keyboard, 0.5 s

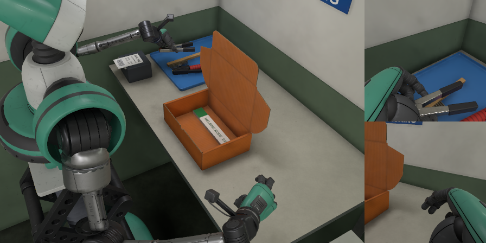R 175 816 597, -3 74 67, 76 -42 50, 66, tips 15 6 124, 24 87 126, 6 88 125, -10 40 66, -22 39 60. L -41 842 1388, 57 81 12, 19 1 -98, 18, tips 15 -24 124, 15 -68 125, 6 -45 63, -10 -43 56, -22 -42 51. Base. Camera 957, -1 68 73, 100 1 0

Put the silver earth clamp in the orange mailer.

L> a15 r18 s117 e18 x15
